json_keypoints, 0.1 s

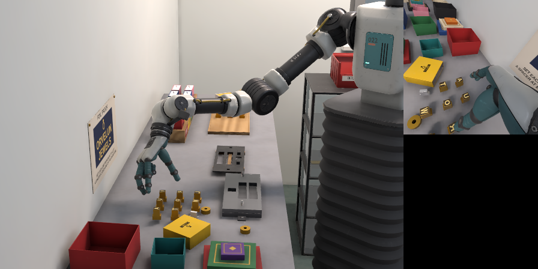R 640 -339 83, 1 42 -91, 100 -2 0, 96, tips 15 -12 123, 24 104 125, 6 107 125, -10 41 66, -21 39 59. Base. Camera 1556 736 738, -67 -66 -34, -71 71 0
{"arm": {"points": [639.6, -390.2, 192.0, 582.3, -338.2, 83.4, 698.3, -340.4, 83.2], "thumb": [14.9, -12.1, 122.9], "index": [23.7, 104.3, 124.8], "middle": [6.4, 106.6, 125.1], "ring": [-10.1, 40.6, 66.3], "little": [-21.2, 39.4, 59.1]}, "base": [0.0, 0.0, 0.000]}

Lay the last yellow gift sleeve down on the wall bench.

{"arm": {"points": [639.9, -390.7, 192.0, 582.8, -338.8, 83.4, 698.8, -341.0, 83.2], "thumb": [14.7, -11.8, 122.9], "index": [23.7, 106.1, 124.8], "middle": [6.3, 106.8, 125.1], "ring": [-10.1, 40.6, 66.4], "little": [-20.8, 39.5, 59.1]}, "base": [5.9, 9.6, 0.094]}
